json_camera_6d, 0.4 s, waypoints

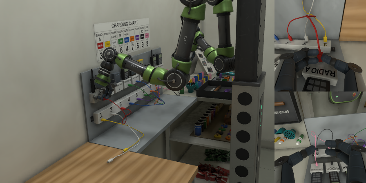R 358 -196 1952, -14 92 38, -49 27 -83, 21, tips 0 -19 130, 12 19 130, -12 18 130. L -176 43 1471, -3 84 53, -61 41 -68, 5, tips 0 11 128, 12 -12 131, -12 -11 131. Base. Camera 646, -6 -96 -27
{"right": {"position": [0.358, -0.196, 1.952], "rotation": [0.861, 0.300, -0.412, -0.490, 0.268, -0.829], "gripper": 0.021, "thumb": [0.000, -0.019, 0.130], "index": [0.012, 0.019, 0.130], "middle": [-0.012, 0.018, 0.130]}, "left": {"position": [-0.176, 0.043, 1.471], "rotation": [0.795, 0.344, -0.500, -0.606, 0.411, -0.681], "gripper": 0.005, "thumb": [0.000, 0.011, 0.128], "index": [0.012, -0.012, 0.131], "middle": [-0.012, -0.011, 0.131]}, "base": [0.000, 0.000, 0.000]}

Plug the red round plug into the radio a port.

{"right": {"position": [0.358, -0.196, 1.952], "rotation": [0.861, 0.300, -0.412, -0.490, 0.267, -0.830], "gripper": 0.021, "thumb": [0.000, -0.019, 0.130], "index": [0.012, 0.019, 0.130], "middle": [-0.012, 0.018, 0.130]}, "left": {"position": [-0.180, 0.042, 1.471], "rotation": [0.783, 0.351, -0.514, -0.622, 0.414, -0.665], "gripper": 0.000, "thumb": [0.000, -0.001, 0.121], "index": [0.012, 0.001, 0.123], "middle": [-0.012, 0.001, 0.125]}, "base": [0.000, 0.000, 0.000]}
